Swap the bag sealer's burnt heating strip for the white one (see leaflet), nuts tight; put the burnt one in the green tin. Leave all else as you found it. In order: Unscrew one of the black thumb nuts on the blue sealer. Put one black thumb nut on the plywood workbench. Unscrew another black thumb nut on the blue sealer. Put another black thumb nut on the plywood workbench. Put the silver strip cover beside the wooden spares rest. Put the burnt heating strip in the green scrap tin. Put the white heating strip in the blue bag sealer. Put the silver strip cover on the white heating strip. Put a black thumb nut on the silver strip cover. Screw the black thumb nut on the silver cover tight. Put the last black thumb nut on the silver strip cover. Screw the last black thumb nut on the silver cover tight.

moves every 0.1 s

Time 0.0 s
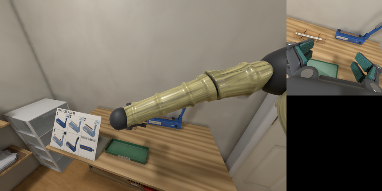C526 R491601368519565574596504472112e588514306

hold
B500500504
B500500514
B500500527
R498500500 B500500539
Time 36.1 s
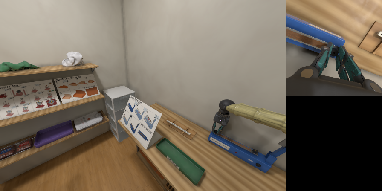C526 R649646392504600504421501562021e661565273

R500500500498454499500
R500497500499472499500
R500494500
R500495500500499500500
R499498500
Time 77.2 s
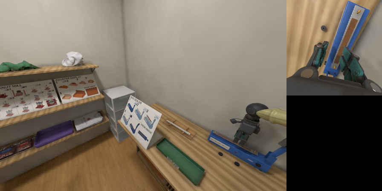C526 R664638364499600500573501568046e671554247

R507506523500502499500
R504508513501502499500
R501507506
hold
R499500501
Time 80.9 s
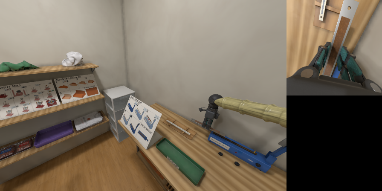C526 R630641402500600500575501566031e649557286

R459499534
R459499534
R458501534
R458502534
R459507534
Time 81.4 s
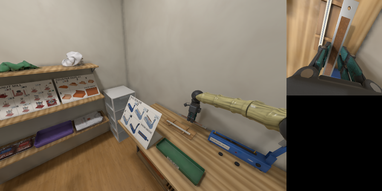C526 R608641421499600500575501566031e630561305

R462513532
R471523524
R481530515
R492529507
R498522502
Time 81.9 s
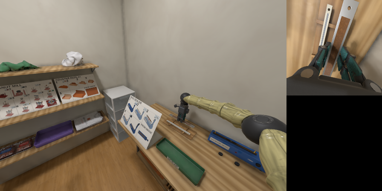C526 R594654432500600500575500566031e615571317

R501512500
hold
hold
hold
hold
R501509499
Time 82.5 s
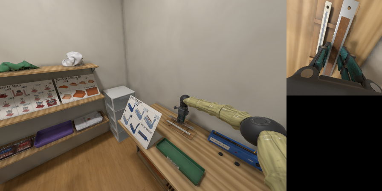C526 R594657432500600500575500566031e615573317

R502519499499499499500
R502520500
R501515500500500500500
R500508499
R500503499501500500511
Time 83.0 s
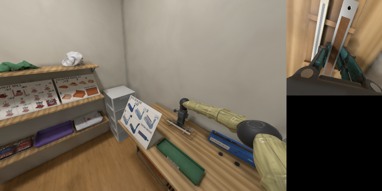C526 R595665432500600500575500566031e614578318

hold
hold
hold
R500499500
hold
hold
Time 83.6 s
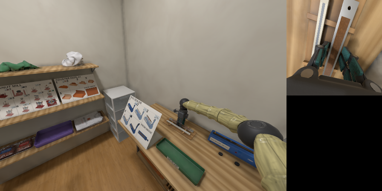C526 R595666432500600500575500566042e615578317

R499492500
R500483500
R501473500505500498500
R502466499511500496500
R508458495516500494500
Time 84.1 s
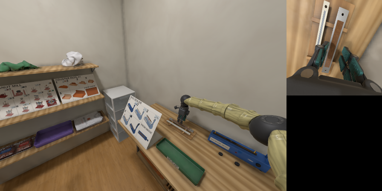C526 R595653432505599512575489566042e619569314

R515456489519500494497
R523461483521500494500
R529469477521500493500
R534479472519500494500
R537487470517500495500
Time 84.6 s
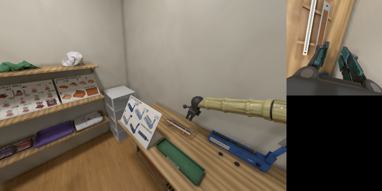C526 R611635420517586548571456555039e641546291

R539492469515500495500
R539494469514500495500
R539495468511500495500
R538497468506501495500
R538499469499501497500e519498467
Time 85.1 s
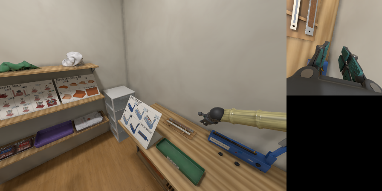C526 R632633403525573563566439544039e657541267

R537502469492501499500e515498472
R536503469484501503500e512501478
R535504470479501508497e510504483
R535506469478500510500
R536506468479500509500
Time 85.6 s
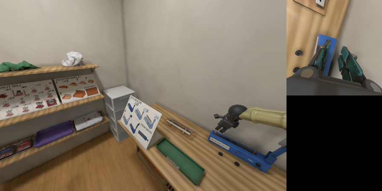C526 R652635385516591537572463559036e664542253

R535507468480500509500
R532507471480500509500
R526508477480500508500
R517507484481500507500
R508507491487500505500
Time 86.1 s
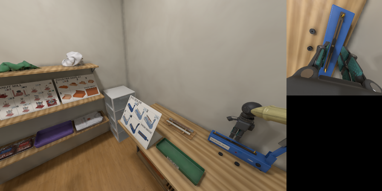C526 R667639372502600504575495566036e666547253

R503506497493500503500
R500504499496500501500
R499501500
R499500500
hold
hold
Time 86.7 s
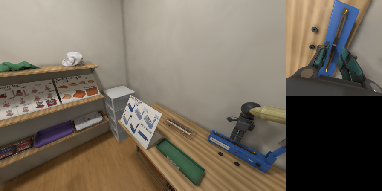C526 R667641371501600500575500566036e666549256

hold
R498511501500500501491
R497521500
R498523500
R499518500
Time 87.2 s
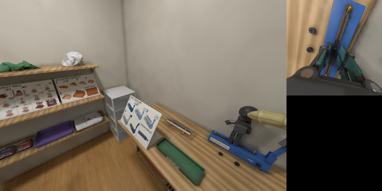C526 R666649371500600499575501566027e666552258

R499509500
hold
R499500500
R499500500500500500482
hold
hold
